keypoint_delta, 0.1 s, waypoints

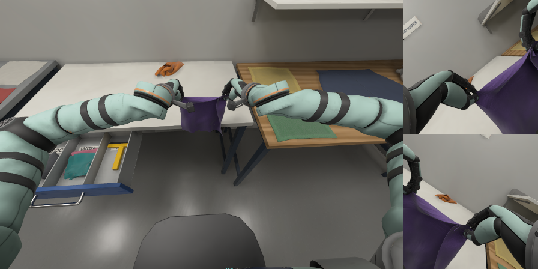R 90 325 391, -33 88 34, -5 -38 93, 0, tips 14 37 102, 18 48 105, 3 46 103. L -74 325 383, 15 91 38, 5 38 -93, 0, tips 15 -38 102, 19 -49 106, 3 -46 103. Base. Head -3 45. Camera 1311, 1 82 57, 100 -1 0

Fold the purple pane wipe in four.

R500511551500500500500500500t501510496i499490496m500499500 L496510552499501499499502499t499491496i498511495m500502499 B499500500 E502500
